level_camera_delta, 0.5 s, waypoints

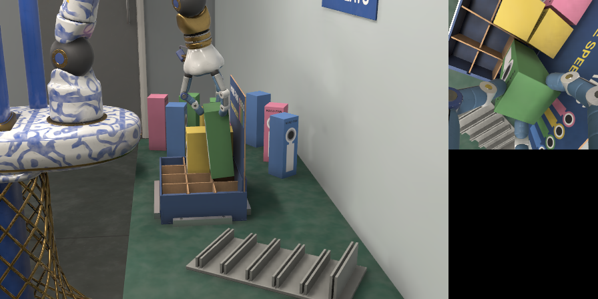R -25 316 1299, 20 97 13, 97 -21 9, 55, tips 0 -30 145, 34 17 146, -34 17 146. Base. Camera 569, 0 31 95, 100 0 0

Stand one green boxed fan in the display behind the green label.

R504509505500501500486t500502499i487497497m511496497 B500500500
